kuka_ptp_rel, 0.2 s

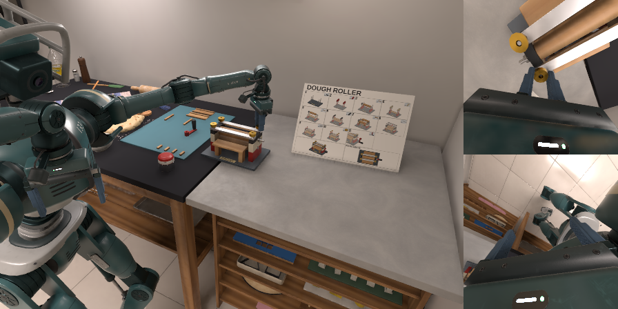R joints 153 40 -105 140 -37 77 -36, 199 -120 1133, 0 -1 -100, -84 -54 1, 110. L joints 94 49 -79 39 -100 101 -162, 553 527 1041, 0 0 -100, -48 88 0, 25. Torso joints 402. Base. Camera 637 -556 1573, -15 84 -52, 98 18 0

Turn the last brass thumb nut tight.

L: PTP_REL {A1 -0.01, A2 -0.02, A3 0.02, A4 -0.03, A5 -0.02, A6 0.00, A7 -0.20}
L: GRIP(0.0)
